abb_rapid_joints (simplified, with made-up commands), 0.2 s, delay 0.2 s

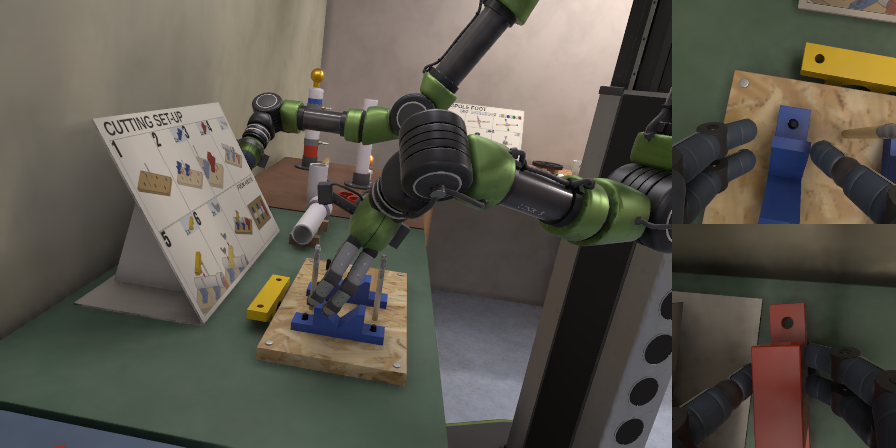R joints 26 24 67 54 -89 66, 648 -359 826, 36 12 -92, -15 -97 -18, 26, tips 0 -23 146, 12 20 147, -12 21 147. L joints 5 -1 106 45 -96 66, 531 166 858, 44 -10 -89, -29 -96 -4, 36, tips 0 27 145, 12 -26 147, -12 -26 147. Torso joints 642. Base. Camera 675 716 1135, -25 -92 -31, -97 22 11
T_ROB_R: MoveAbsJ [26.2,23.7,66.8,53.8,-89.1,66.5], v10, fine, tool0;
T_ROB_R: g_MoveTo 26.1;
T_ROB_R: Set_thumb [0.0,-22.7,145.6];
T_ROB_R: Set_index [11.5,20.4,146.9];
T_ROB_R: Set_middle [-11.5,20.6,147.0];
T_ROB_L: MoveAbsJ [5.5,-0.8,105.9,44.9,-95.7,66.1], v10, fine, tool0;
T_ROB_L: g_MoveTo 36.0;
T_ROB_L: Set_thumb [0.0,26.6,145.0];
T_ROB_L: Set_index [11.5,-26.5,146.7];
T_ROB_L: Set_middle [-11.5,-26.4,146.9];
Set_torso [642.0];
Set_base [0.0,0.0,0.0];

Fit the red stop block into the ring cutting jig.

T_ROB_R: MoveAbsJ [30.0,24.1,70.0,54.0,-94.3,67.0], v150, fine, tool0;
T_ROB_R: g_MoveTo 9.9;
T_ROB_R: Set_thumb [0.0,-5.7,139.6];
T_ROB_R: Set_index [11.5,7.5,142.6];
T_ROB_R: Set_middle [-11.5,7.7,142.7];
T_ROB_L: MoveAbsJ [5.3,5.2,103.8,42.4,-90.6,85.6], v150, fine, tool0;
T_ROB_L: g_MoveTo 37.2;
T_ROB_L: Set_thumb [0.0,27.5,145.0];
T_ROB_L: Set_index [11.5,-26.9,146.7];
T_ROB_L: Set_middle [-11.5,-26.8,146.8];
Set_base [0.0,0.1,0.0];
